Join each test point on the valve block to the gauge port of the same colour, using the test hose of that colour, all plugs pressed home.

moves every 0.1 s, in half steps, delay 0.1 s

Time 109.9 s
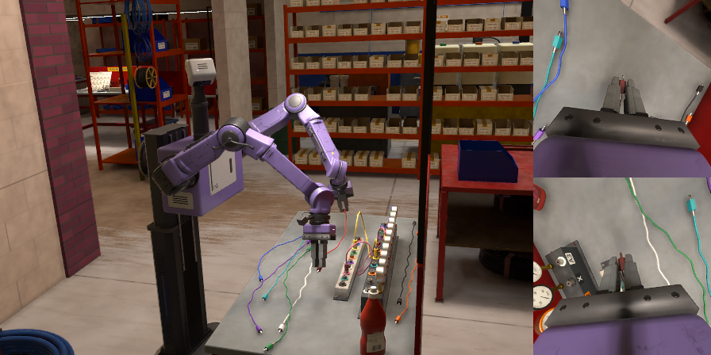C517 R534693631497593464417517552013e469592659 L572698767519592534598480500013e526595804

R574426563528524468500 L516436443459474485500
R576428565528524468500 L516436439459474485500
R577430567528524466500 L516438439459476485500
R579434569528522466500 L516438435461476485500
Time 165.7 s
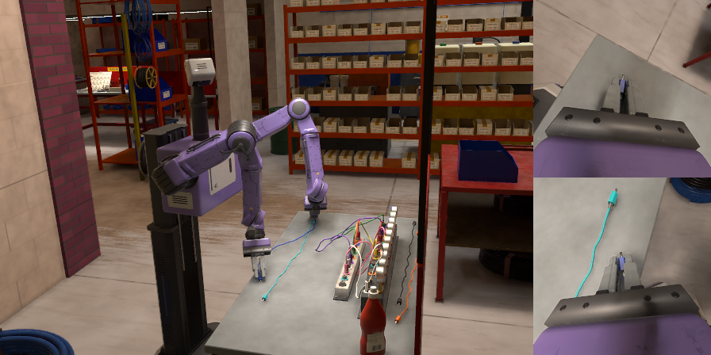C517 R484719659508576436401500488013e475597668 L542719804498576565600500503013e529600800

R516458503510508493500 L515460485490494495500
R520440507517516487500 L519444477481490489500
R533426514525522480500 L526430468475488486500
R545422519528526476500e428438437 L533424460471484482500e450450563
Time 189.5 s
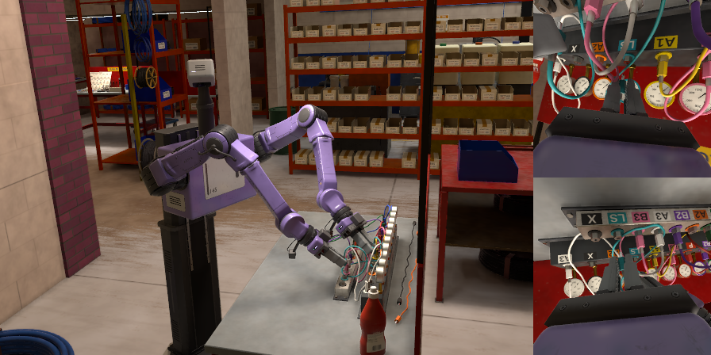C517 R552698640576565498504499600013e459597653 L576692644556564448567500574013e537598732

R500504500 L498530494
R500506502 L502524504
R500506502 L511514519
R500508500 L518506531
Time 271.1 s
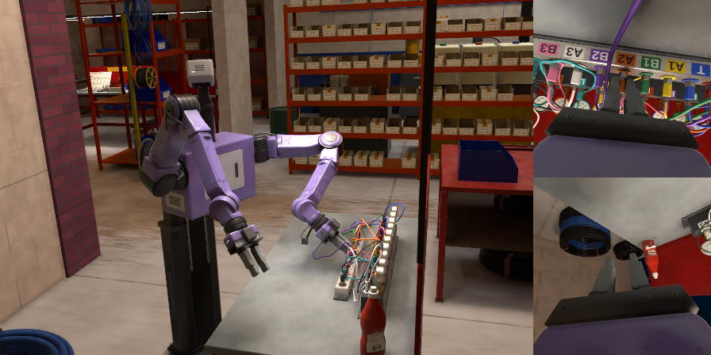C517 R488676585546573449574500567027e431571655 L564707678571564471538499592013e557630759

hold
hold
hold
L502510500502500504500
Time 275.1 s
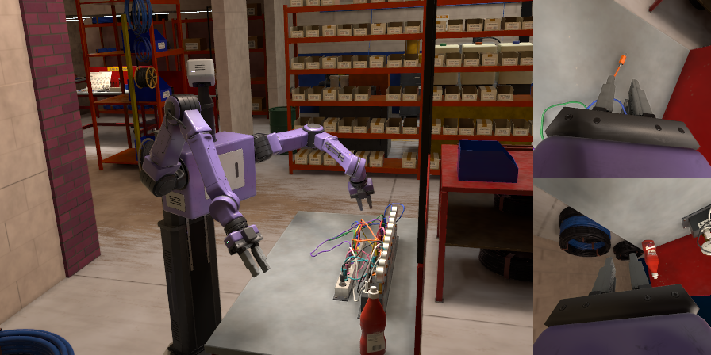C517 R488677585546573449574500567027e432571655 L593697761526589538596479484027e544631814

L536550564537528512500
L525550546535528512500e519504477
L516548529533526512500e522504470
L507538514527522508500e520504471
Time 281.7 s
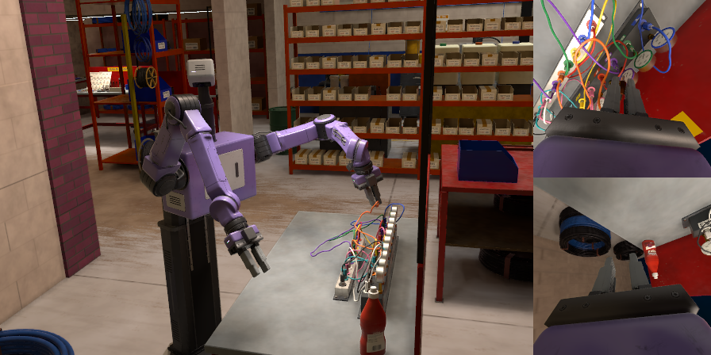C517 R488677585546573449574500567027e432571655 L590671698534594498590469529013e556614780

L465474362459474489500
L465480362459472489500
L463486362459472489500e492488414
L463488362459474489500e490496408
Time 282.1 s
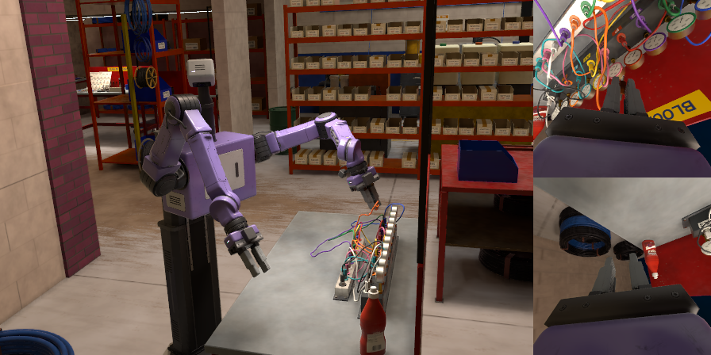C517 R488677585546573449574500567027e432571655 L585667678540590484583471547013e555612770

L461490362459474489500e484498405
L461492362459474489500e477500399
L461498364459474487500e471504398
L463510368459474487500e467514396
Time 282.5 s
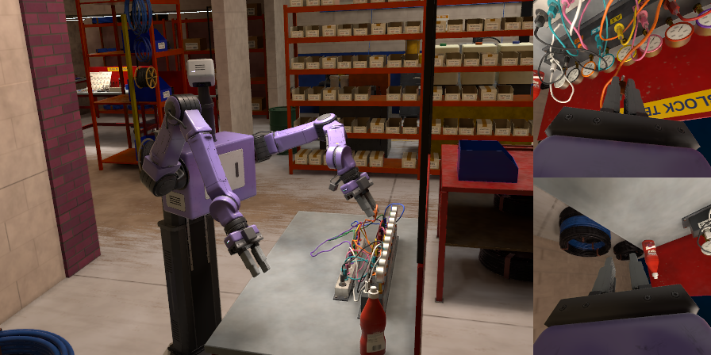C517 R488677585546573449574500567027e432571655 L579665655549583472573479566013e553610754

L468536386461474487500e468526408
L476566411461476489500e473538420
L488592447467480490500e484548447
L496602474473484492500e494554466
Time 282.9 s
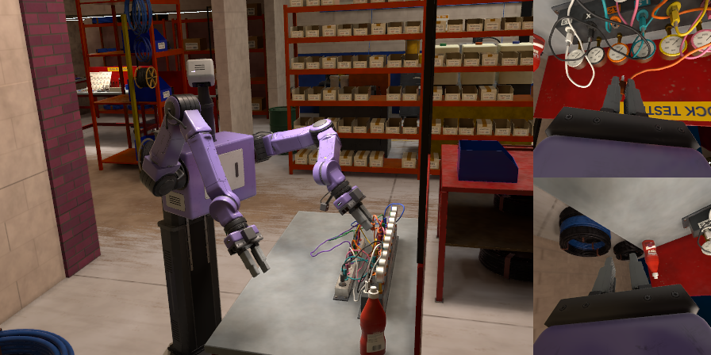C517 R488677585546573449574500567027e432571655 L573669635559572463560491579013e548614738

L502598494484490495500
L502586502
L502566502
L500548502
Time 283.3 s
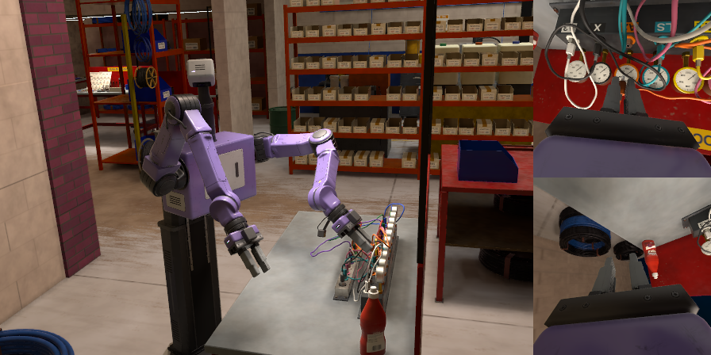C517 R488677585546573449574500567027e432571655 L573685632564565460554499584013e547622733

L500528502
hold
hold
hold
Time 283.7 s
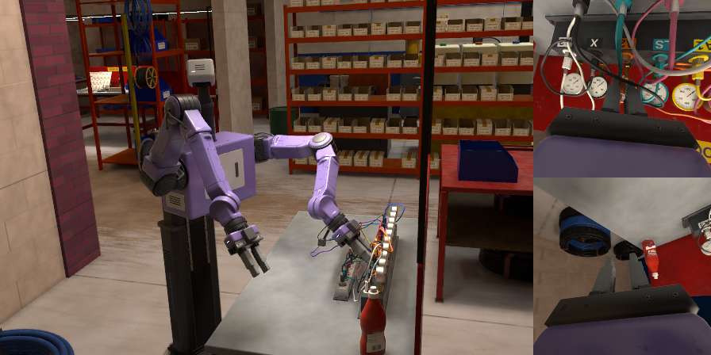C517 R488677585546573449574500567027e432571655 L573691632565565460554499584013e546624732

L500500500
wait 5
L500510502
L500520502500498498500
L500528502
L500528500
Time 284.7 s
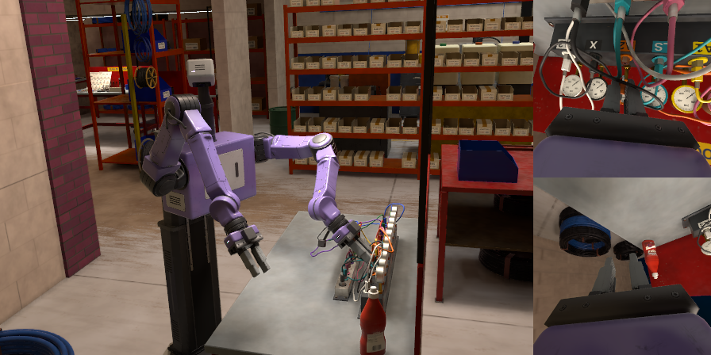C517 R488677585546573449574500567027e432571655 L573693632565565460553499584013e546626731

L500526500
L500524500
L500522500
L500520500
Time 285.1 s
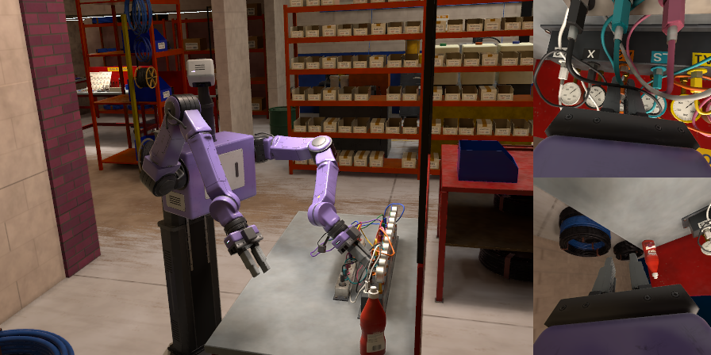C517 R488677585546573449574500567027e432571655 L573697632566564460553498585013e546628730

L500514500
L500512502500500502500
hold
hold
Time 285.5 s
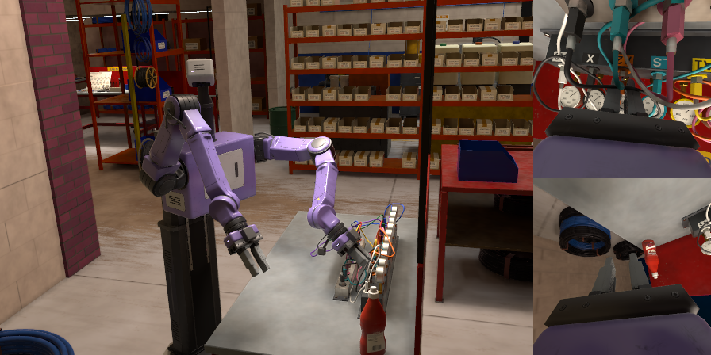C517 R488677585546573449574500567027e432571655 L573699632566564460553499585013e546628730

hold
L502514500502500504500e502514504
L502522500e500514500
L502530500502500506500e500520498
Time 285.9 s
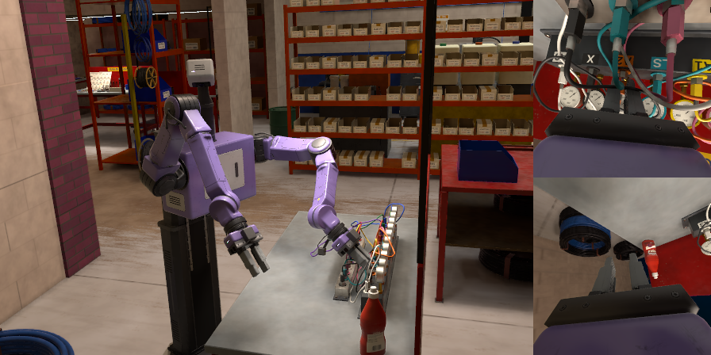C517 R488677585546573449574500567027e432571655 L573699632565564460553499585013e546629730

L502534502504500506500
L502534502
hold
hold
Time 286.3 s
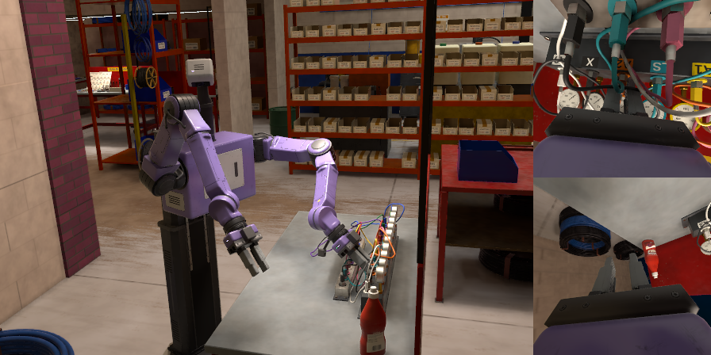C517 R487676585546573449574500567027e432571655 L573700632565565460553499585013e546630730

hold
L502514500502500502500
L500504500500500500514
L500500500
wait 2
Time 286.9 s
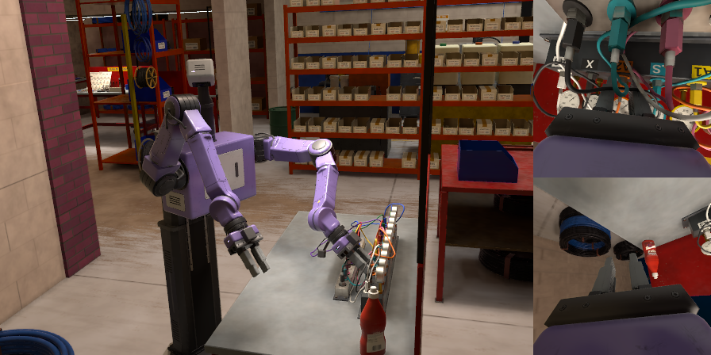C517 R488677585546573450574500567027e432571655 L573701632565564460554499584027e546630730

L498494502
L489492509502500502500
L475484516504500504500
L458466531
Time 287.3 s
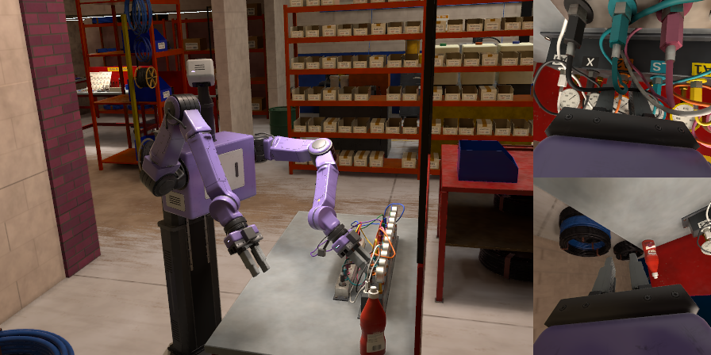C517 R488677585546573449574500567027e432571655 L572700633565565460553499584027e546628731

L443448544502500504500e516458533
L436428562e521446549
L441414574500502504500e524440565
L461402585e525432583
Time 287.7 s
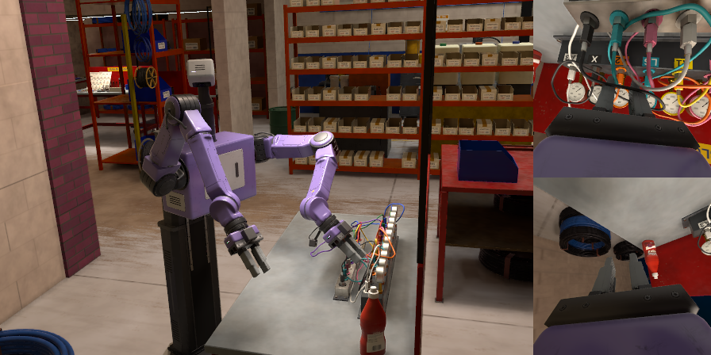C517 R488677585546573450574500567027e432571655 L563691640563567461554499584027e549620738

L488400589502504504500e527440598
L533412582e525456605
L575432571504504504500e525480607
L606456563502504504500
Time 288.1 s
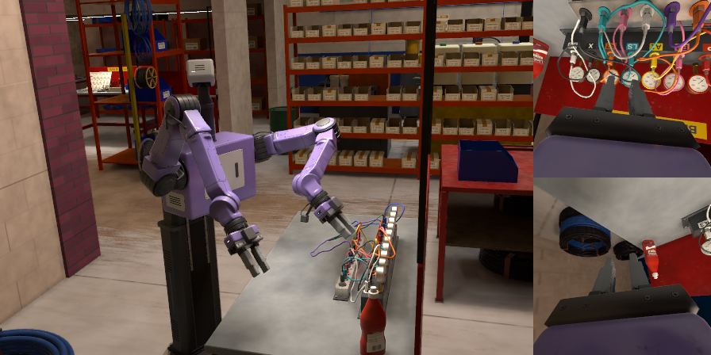C517 R488677585546573450574500567027e432571655 L562676654561568460556499583027e554612754

L620476562502504504500
L609494579502504504500
L591506598502504504500e507524614
L561516612502504504500e502532622
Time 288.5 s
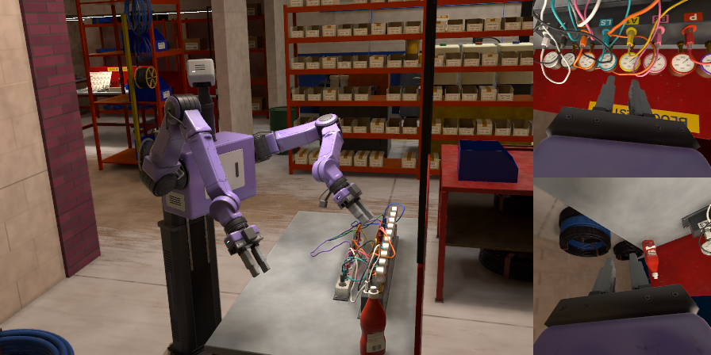C517 R488677585546573450574500567027e432571655 L578672663559570459558499582027e556613767

L538520614502504504500e494534623
L521522601502504504500e489532605
L512520585
L508516564502502502500
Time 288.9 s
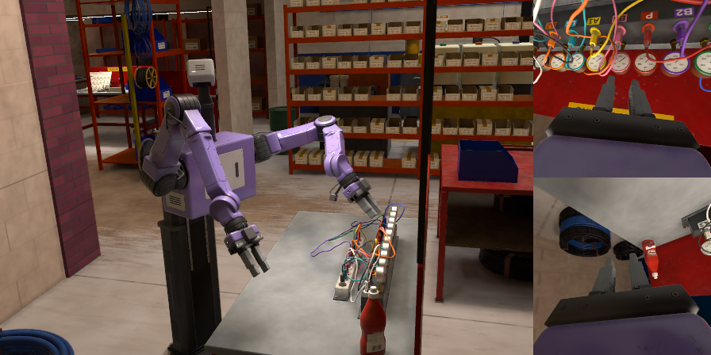C517 R488677585546573449574500567027e432571655 L587674682556572458560500580027e555618787

L505512546502502502500
L502506526
hold
hold
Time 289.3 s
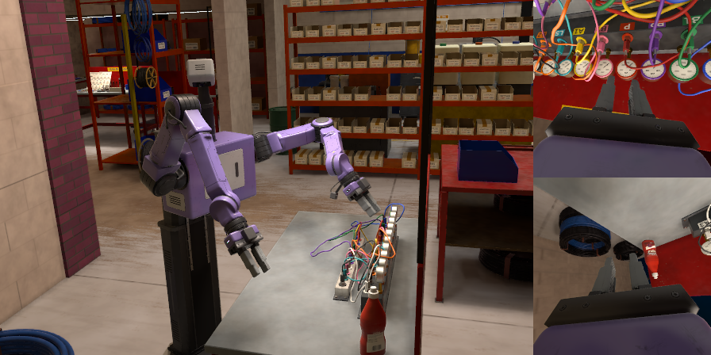C517 R488677585546573449574500567027e432571655 L588677691555573458561500579027e553621797

hold
L500500500
hold
hold
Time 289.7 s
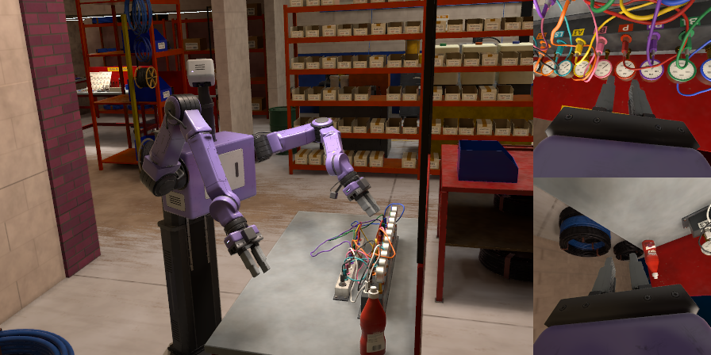C517 R488677585546573449574500567027e432571655 L588677691554573458561500579027e553621797

hold
hold
hold
hold
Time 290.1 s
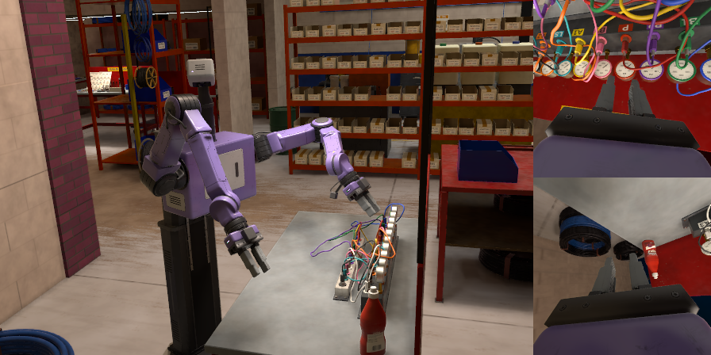C517 R488677585546573449574500567027e432571655 L588677691555573458561500579027e553621797

done
